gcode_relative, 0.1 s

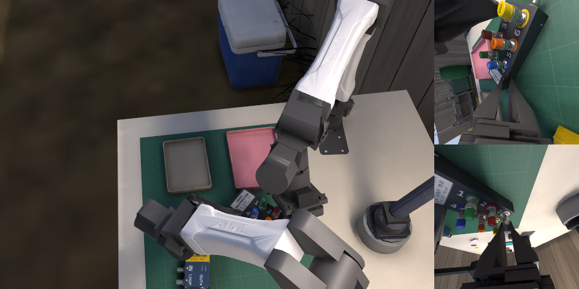R 201 -14 882, -14 49 -86, -97 -26 1, 13. L 305 -34 854, -39 -67 -63, 31 55 -77, 15. Camera 364 369 1719, -2 -56 -83, -100 4 0

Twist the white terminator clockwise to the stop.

T1 G91 G1 X-0.3 Y0.0 Z-3.4 A-0.3 B0.0 C-2.9 S10.9
T2 G91 G1 X0.0 Y0.0 Z0.0 A0.0 B0.0 C0.0 S14.6
